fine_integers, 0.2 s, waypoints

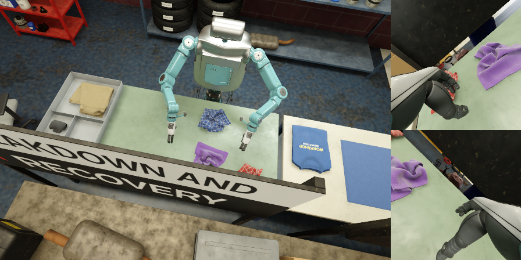R 627 -230 127, -9 -1 -100, 100 0 -9, 96, tips 15 -9 124, 21 103 125, 4 103 125. L 593 262 122, 6 -10 -99, -100 5 -7, 44, tips 15 -18 124, 21 -76 125, 4 -76 126. Base. Camera 1317 0 1585, -46 -5 -89, -20 98 5
62749,-22976,12664,-21748,-21858,1006,9600,1458,-934,12388,2068,10309,12511,442,10334,12548,59289,26169,12153,21432,-22603,1741,4359,1492,-1759,12433,2146,-7601,12537,402,-7636,12553,0,0,0

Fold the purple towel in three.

62755,-22970,12711,-21744,-21858,990,9600,1465,-932,12396,2074,10305,12524,449,10312,12551,60607,22847,13149,20911,-23713,1342,4378,1503,-1734,12434,2140,-7523,12535,405,-7596,12547,2,-3,0
